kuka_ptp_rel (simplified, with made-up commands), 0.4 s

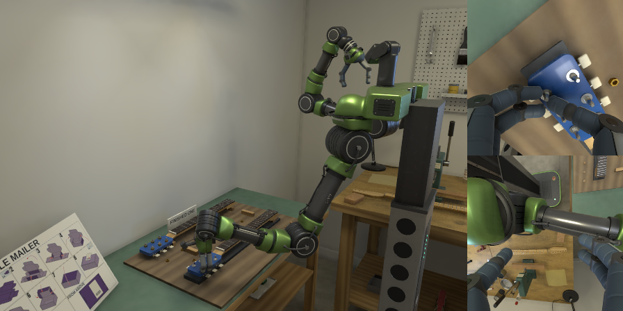R joints 14 93 114 9 104 -9, 222 -273 1548, -17 4 -98, 99 0 -17, 90, tips 0 -54 146, 12 53 147, -12 53 147. L joints 48 18 94 45 -105 108, 473 526 913, 5 -4 -100, 77 -63 6, 2, tips 0 11 130, 12 -12 131, -12 -6 129. Torso joints 636. Base. Camera -280 1441 1672, 54 -79 -27, -82 -57 1

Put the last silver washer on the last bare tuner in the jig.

R: PTP_REL {A1 -0.08, A2 -0.01, A3 -0.03, A4 -0.05, A5 0.02, A6 0.05}
R: GRIP(90.1)
L: PTP_REL {A1 0.00, A2 -0.03, A3 -0.10, A4 -0.02, A5 0.09, A6 -0.09}
L: GRIP(0.0)
